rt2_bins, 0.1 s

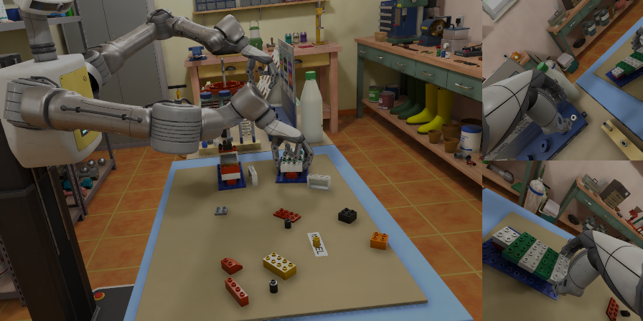R 726 -87 56, 0 0 -100, 97 -23 0, 57, tips 13 14 134, 26 88 135, 8 88 135, -11 47 61. L 684 273 228, 0 0 -100, -98 21 0, 44, tips 14 -21 134, 26 -81 135, 7 -81 135, -11 -44 71. Base. Camera 575 -1170 520, 0 93 -37, 99 -4 -9

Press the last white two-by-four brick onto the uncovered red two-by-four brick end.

0 128 128 127 128 128 128 151 128 128 128 128 128 128 128 128 128 128 128 128 128 128 128 128 128 128 147 128 128 128 128 128 128 128 128 128 128 128 128 128 128 128
